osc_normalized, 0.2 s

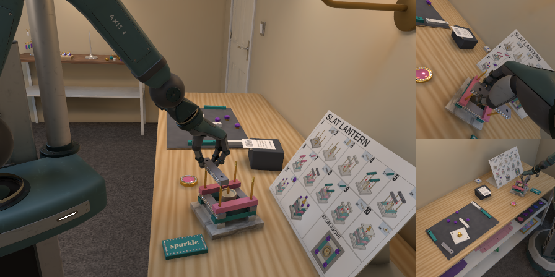R 160 463 161, -5 4 -100, 32 95 2, 17, tips 16 31 125, 22 63 125, 5 63 125. Base. Camera 707 -53 545, -67 63 -39, 67 74 5

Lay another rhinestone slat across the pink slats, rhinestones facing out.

[0.001, -0.004, -0.035, 0.000, 0.000, 0.000, 0.97, 0.000, 0.000, 0.000, 0.000, 0.000, 0.000, 0.000, 0.000, 0.000, 0.000, 0.000, 0.000]
